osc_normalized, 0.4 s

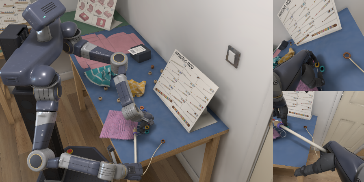R 463 -341 778, -4 42 -91, 97 23 6, 36, tips 60 -13 115, 21 42 62, 5 33 87, -10 37 59, -15 24 69. L 512 -87 809, 0 -1 -100, -52 -85 1, 19, tips 16 -23 107, 17 -71 108, 6 -44 74, -10 -41 66, -22 -39 59. Base. Camera 560 -1169 1953, -7 77 -63, 100 7 -2

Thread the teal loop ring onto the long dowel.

[0.000, 0.000, 0.000, 0.000, 0.000, 0.000, 0.26, 0.000, 0.000, 0.000, 0.000, 0.000, 0.000, 0.000, 0.000, 0.000, 0.000, 0.000, 0.000, 0.000, 0.000, 0.000, -0.001, 0.017, -0.157, 0.006, -0.003, -0.014, 0.60, 0.000, 0.000, 0.000, 0.000, 0.000, 0.000, 0.000, 0.000, 0.000, 0.000, 0.000, 0.000, 0.000, 0.000, 0.000, 0.000, 0.000, 0.000]
